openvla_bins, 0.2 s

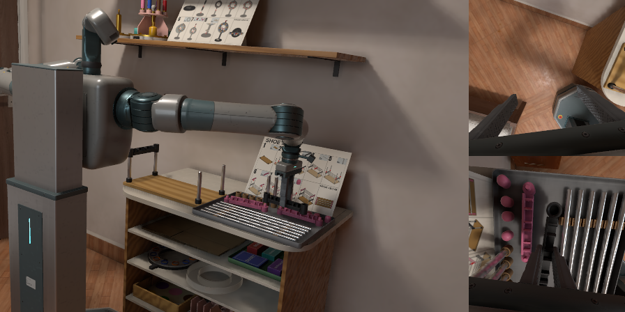R 199 184 1667, -8 97 22, -60 13 -79, 21. L -729 -166 2011, -9 97 22, 99 11 -11, 128. Base. Camera 602, 8 -97 -22

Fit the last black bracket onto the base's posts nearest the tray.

110 115 134 125 156 134 0 128 128 128 128 128 128 255 128 128 128
